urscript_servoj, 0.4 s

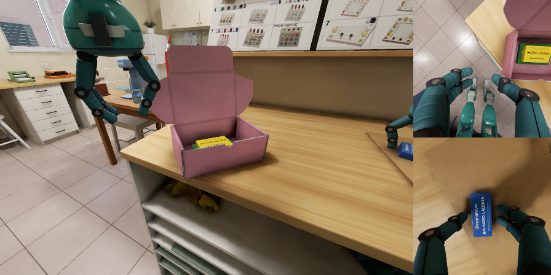R joints 60 91 -79 75 -84 57 -30, 416 -637 848, 8 -16 -98, -87 -49 1, 51, tips 0 -35 145, 12 34 146, -12 34 146. L joints 109 43 -94 94 -81 72 -11, 487 56 982, 13 2 -99, 12 -99 0, 34, tips 0 26 146, 12 -25 147, -12 -25 147. Torso joints 483. Base. Head -13 28. Camera 197 -21 1067, 86 -20 -47, -23 -97 0
servoj([1.0409, 1.5856, -1.3862, 1.3034, -1.4734, 1.0028, -0.5179]) # right
rq_move(151) # right
set_thumb([0.000, -0.035, 0.145]) # right
set_index([0.012, 0.034, 0.146]) # right
set_middle([-0.012, 0.034, 0.146]) # right
servoj([1.9098, 0.7446, -1.6478, 1.6449, -1.4213, 1.2634, -0.1911]) # left
rq_move(187) # left
set_thumb([0.000, 0.026, 0.146]) # left
set_index([0.012, -0.025, 0.147]) # left
set_middle([-0.012, -0.025, 0.147]) # left
set_torso([0.483])
set_base([0.000, 0.000, 0.0000])
set_head([-0.2282, 0.4877])

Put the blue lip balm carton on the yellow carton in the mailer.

rq_move(207) # right
set_thumb([0.000, -0.019, 0.145]) # right
set_index([0.012, 0.018, 0.146]) # right
set_middle([-0.012, 0.019, 0.146]) # right
set_thumb([0.000, 0.027, 0.146]) # left
set_base([0.000, 0.000, -0.0001])
set_head([-0.2270, 0.4880])
